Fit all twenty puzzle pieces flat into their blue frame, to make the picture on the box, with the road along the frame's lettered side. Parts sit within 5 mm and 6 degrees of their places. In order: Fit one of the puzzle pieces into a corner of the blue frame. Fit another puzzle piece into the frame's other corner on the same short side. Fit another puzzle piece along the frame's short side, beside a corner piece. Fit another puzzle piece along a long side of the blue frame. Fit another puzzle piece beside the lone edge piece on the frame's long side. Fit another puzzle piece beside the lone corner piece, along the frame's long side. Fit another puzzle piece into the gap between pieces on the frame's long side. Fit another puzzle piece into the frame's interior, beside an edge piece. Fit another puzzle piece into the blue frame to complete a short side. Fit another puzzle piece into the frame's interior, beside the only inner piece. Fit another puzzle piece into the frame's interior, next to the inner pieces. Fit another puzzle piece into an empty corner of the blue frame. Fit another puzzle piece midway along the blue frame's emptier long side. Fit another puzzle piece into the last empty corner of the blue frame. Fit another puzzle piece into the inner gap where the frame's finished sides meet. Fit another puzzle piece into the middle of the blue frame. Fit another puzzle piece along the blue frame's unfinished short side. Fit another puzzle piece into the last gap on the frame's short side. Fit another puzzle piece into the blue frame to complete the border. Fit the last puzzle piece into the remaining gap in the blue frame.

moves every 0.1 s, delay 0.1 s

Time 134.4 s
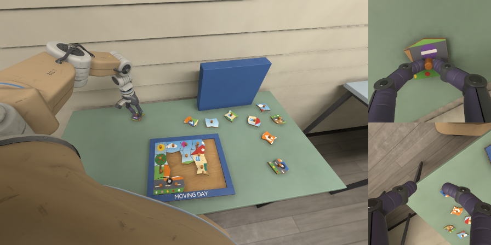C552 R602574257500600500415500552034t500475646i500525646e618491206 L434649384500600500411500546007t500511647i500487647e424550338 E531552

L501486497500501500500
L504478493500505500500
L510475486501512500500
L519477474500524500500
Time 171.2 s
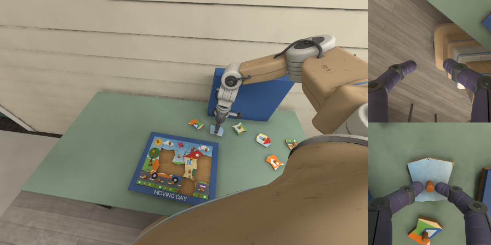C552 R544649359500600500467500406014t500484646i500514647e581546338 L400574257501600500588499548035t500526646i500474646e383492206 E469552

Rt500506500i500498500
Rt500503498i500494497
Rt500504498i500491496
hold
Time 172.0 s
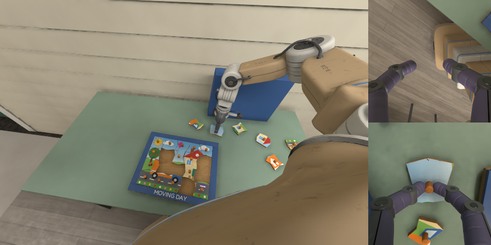C552 R544649359500600501467501406008t500487646i500511647e581546338 L400574257501600500588499548035t500526646i500474646e383492206 E469552

R500493499
R499486498
R493479495
R484475490499499500500
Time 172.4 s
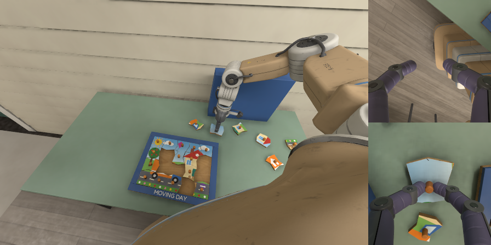C552 R543646359500600501467501406008t500487646i500511647e582545337 L400574257501600500588499548035t500526646i500474646e383492206 E469552

R469477481499498500500
R456482473499497500500
R448489469500496500500
R445494467500496500500e452501507
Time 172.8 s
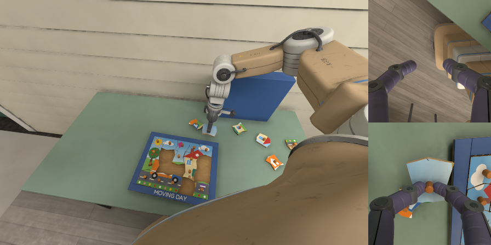C552 R529638351500600500470500405008t500487646i500511647e576542339 L400574258501600500588499548035t500526646i500474646e383492206 E469552

R446498466500497500500e447502504
R446499467500497500500
R445499466499496500500
R446498467499496500500
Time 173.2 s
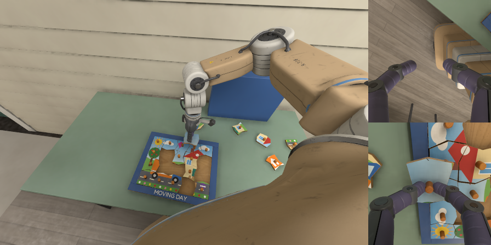C552 R507637338500600500474500403008t500487646i500511647e556542341 L400574257501600500588499548035t500526646i500474646e383492206 E469552

R447498467500497501500
R451499470500497501500
R463503477
R476506485500498500500
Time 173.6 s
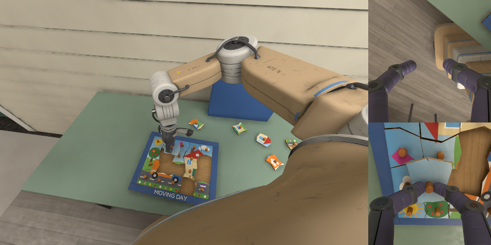C552 R485637325500600500479500402008t500487646i500511647e535545336 L400574257501600500588499548035t500526646i500474646e383492206 E469552

R490505493
hold
hold
R502498500500500501500
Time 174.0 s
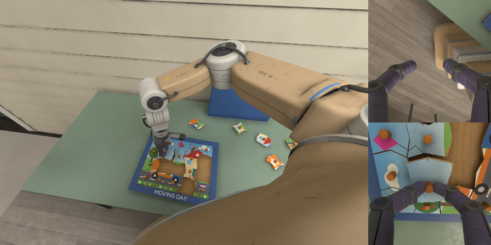C552 R481639323501600500480500402008t500487646i500511647e528547333 L400574257501600500588499548035t500526646i500474646e383492206 E469552

hold
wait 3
R502499500
R503499500
hold
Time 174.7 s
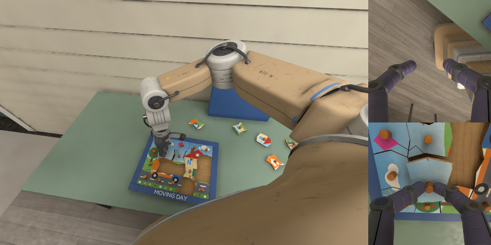C552 R481639323500600500480500402008t500487646i500511647e528547333 L400574257501600500588499548035t500526646i500474646e383492206 E469552

hold
hold
R501500500
R501502500500501500500
R501504500
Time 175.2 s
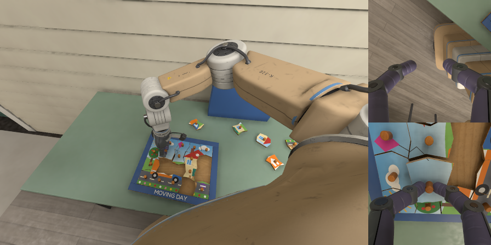C552 R482640323500600500480500402008t500487646i500511647e528547333 L400574257501600500588499548035t500526646i500474646e383492206 E469552

R501505500501501500500
R501505500
R501505500
R501505500500501500500
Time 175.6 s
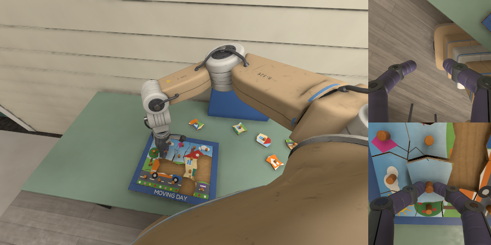C552 R481642323500600500479500402008t500487646i500511647e528548333 L400574257501600500588499548035t500526646i500474646e383492206 E469552

R501505499
R501504499
R501504500
R502504500500499501500
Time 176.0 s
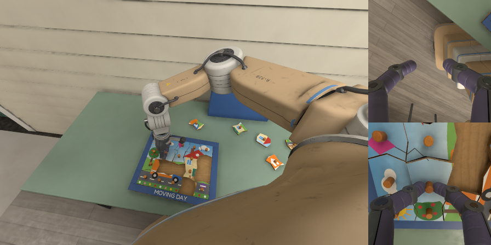C552 R481645323500600500478500402008t500487646i500511647e527550332 L400574257501600500588499548035t500526646i500474646e383492206 E469552

R502505500500497501500
R502504500
R501499500500501500500
R501498500500501500500
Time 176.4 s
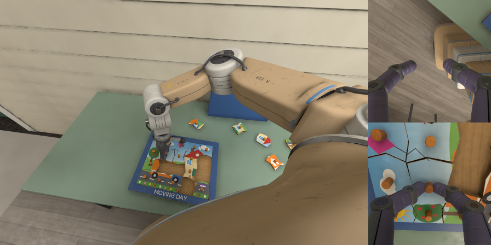C552 R481646324499600500481500402007t500487646i500511647e528551333 L400574258501600500588499548035t500526646i500474646e383492207 E469552

hold
hold
hold
hold
R502497500500499499500
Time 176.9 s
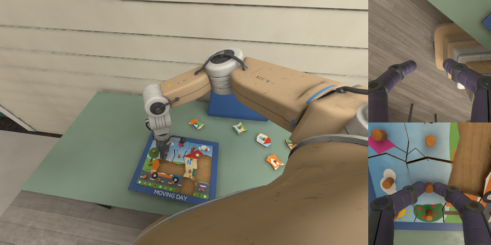C552 R481646324499600500480500402008t500487646i500511647e528551332 L400574257501600500588499548035t500526646i500474646e383492207 E469552

R502495500
R501492500
R501491499
hold
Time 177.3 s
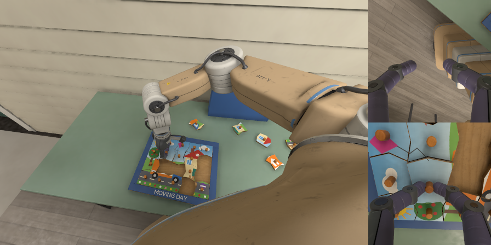C552 R482644324500600500481500402008t500487646i500511647e528550332 L400574257501600500588499548035t500526646i500474646e383492206 E469552

R501497500
hold
hold
hold
R502501499
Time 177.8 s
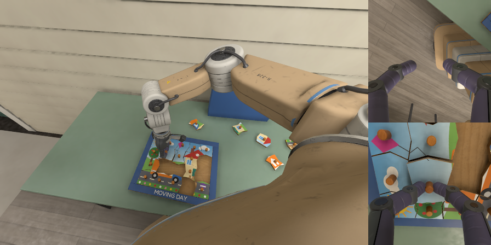C552 R482643324500600500481500402008t500487646i500511647e528549332 L400574257501600500588499548035t500526646i500474646e383492206 E469552

R502503498500499500500
R502505498
R501504498
R501504500
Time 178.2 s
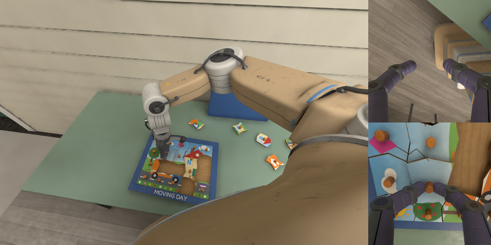C552 R482645323501600500481500402008t500487646i500511647e528550332 L400574257501600500588499548035t500526646i500474646e383492206 E469552

R501504501
R501504500
hold
R502500499
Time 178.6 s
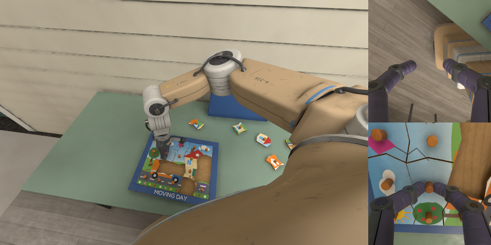C552 R482647324501600500482500402008t500487646i500511647e527551332 L400574257501600500588499548035t500526646i500474646e383492206 E469552

R502499500
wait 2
Rt500503499i500496499
Rt500499500i500499500
Rt500498500i500502500
Rt500496500i500504500
Rt500490500i500511499
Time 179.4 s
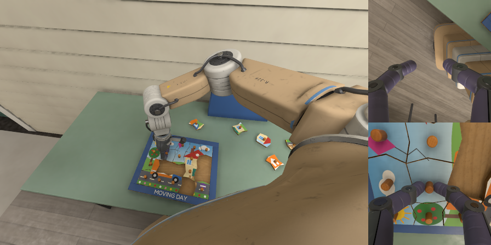C552 R482647324501600500482500402011t500485646i500513648e527551332 L400574257501600500588499548035t500526646i500474646e383492207 E469552

Rt500489500i500513499
Ri500510499
Ri500505500
hold
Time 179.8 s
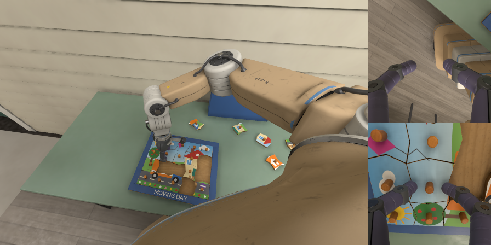C552 R482647324501600500482500402034t500474647i500525647e527551332 L400574257501600500588499548035t500526646i500474646e383492206 E469552

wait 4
R501498499
R501494499
R501488499
R504481503
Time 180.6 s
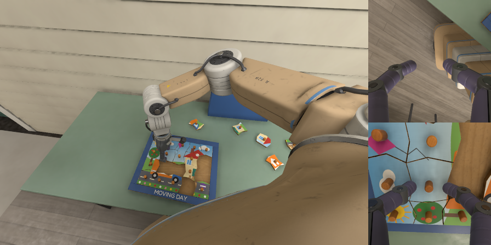C552 R482646324501600500482500402035t500474646i500525647e527551332 L400574257501600500588499548035t500526646i500474646e383492206 E469552

R509476509500501501500
R518479521
R529488534500501500500
R537495544500501500500
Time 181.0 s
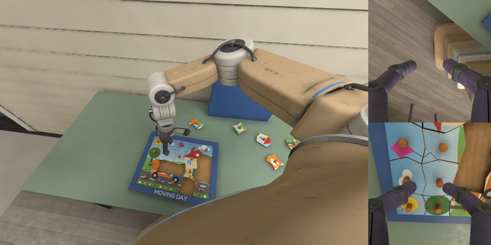C552 R486638329500600500481500402035t500474646i500525647e533546335 L400574257501600500588499548035t500526646i500474646e383492207 E469552

R540498549500502500500
R540499550500502500500
R541499550
R540499548500501500500e524493503
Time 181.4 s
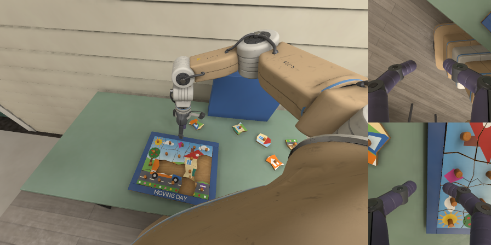C552 R502638349500600500478500402035t500474646i500525647e547544340 L400574257501600500588499548035t500526646i500474646e383492206 E469552

R540499548501502500500
R533498539501502500500
R524498527
R513498514
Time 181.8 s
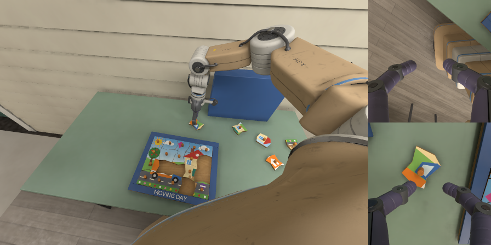C552 R517638367500600499476499403035t500474646i500525647e556542341 L400574257501600500588499548035t500526646i500474646e383492206 E469552

hold
R501499500
hold
hold
R499510497t500506500i500494500
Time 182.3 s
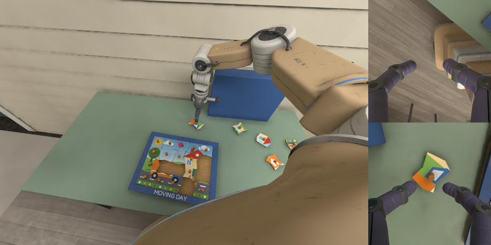C552 R519638370500600500476500403035t500474646i500525647e557542341 L400574257501600500588499548035t500526646i500474646e383492206 E469552

R497520496
R497525497t500506500i500494500
R498522498t500506500i500494500
R500514498t500506500i500494500
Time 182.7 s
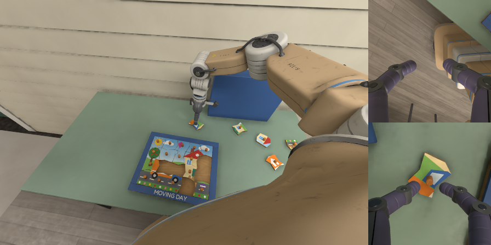C552 R518645369500600500476500403024t500480646i500520647e554546340 L400574257501600500588499548035t500526646i500474646e383492206 E469552

R500506499t500506500i500494500
R500501499t500506500i500494500
Rt500506500i500494500
Rt500501500i500497500
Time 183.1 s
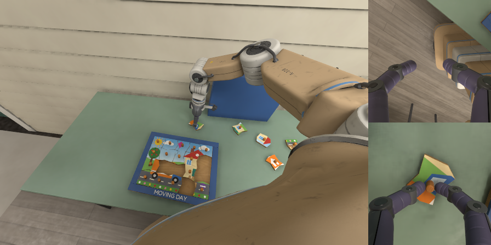C552 R517649369500600500476500403010t500487647i500514647e552549340 L400574257501600500588499548035t500526646i500474646e383492206 E469552

R501499499t500504498i500494497
Rt500505497i500492496
Rt500507497i500491496
Ri500492497
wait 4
R500498498
hold
